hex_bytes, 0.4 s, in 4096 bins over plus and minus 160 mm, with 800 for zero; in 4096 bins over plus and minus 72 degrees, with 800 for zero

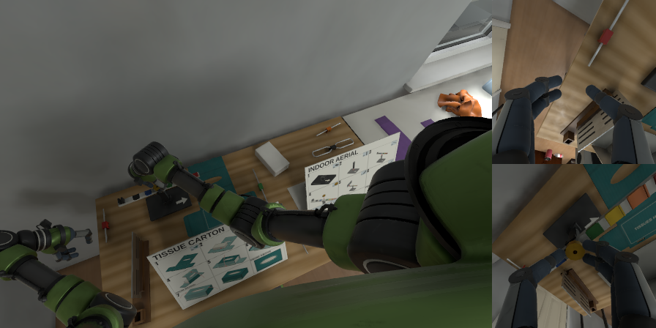R -337 773 352, 1 100 0, 98 -1 -20, 25, tips 0 -22 145, 12 21 147, -12 20 146. L -571 817 143, 0 100 0, 72 0 69, 36, tips 0 27 145, 12 -26 146, -12 -26 146. Base. Camera 1708, 0 86 50, 100 0 0

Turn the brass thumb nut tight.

7F780C7F2801808376C3F800800800800813801800819800800800800800800800B79800800800800800800800800800800800800
